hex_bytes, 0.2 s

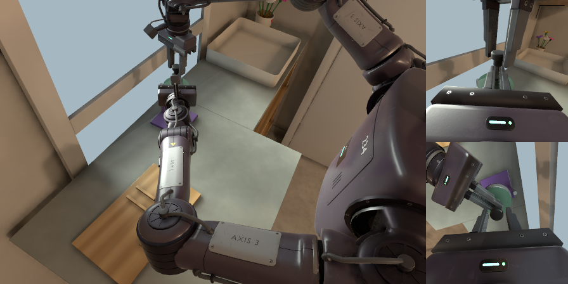R -53 513 710, 0 100 0, -75 0 66, 37. L -53 551 707, -11 9 99, 99 0 11, 7. Base. Camera 757, 9 77 63, 99 -12 0

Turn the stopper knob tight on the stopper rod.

800800800800800800C94800800800800800800FFF800800800
